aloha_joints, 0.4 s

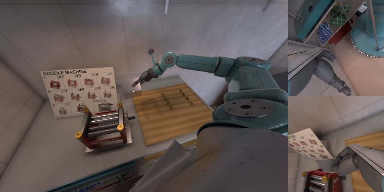R joints 60 83 -56 111 106 -47 91, 484 -291 1028, 13 93 -34, 60 -35 -72, 0, tips 15 38 124, 21 49 125, 5 51 125. L joints -55 20 0 110 0 -35 1, 25 337 610, -38 27 -89, -88 21 43, 96, tips 15 12 123, 21 -106 124, 4 -106 125. Torso joints 299. Base. Head -41 45. Camera 133 -54 1357, 54 -47 -70, -66 -75 0
[-0.960, 0.356, -0.005, 1.922, -0.006, -0.616, 0.017, 1.00, 0.015, 0.012, 0.123, 0.021, -0.106, 0.124, 0.004, -0.106, 0.125, 1.040, 1.455, -0.979, 1.941, 1.857, -0.822, 1.580, 0.00, 0.015, 0.038, 0.124, 0.021, 0.049, 0.125, 0.005, 0.051, 0.125, 0.299, 0.000, 0.000, 0.000, -0.720, 0.778]

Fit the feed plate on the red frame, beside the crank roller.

[-0.958, 0.356, -0.006, 1.919, -0.006, -0.615, 0.017, 1.00, 0.015, 0.012, 0.123, 0.021, -0.106, 0.124, 0.004, -0.106, 0.125, 1.268, 1.234, -1.017, 2.074, 1.534, -1.001, 2.075, 0.00, 0.017, 0.051, 0.119, 0.020, 0.040, 0.121, 0.005, 0.046, 0.123, 0.299, 0.000, 0.000, 0.000, -0.718, 0.777]
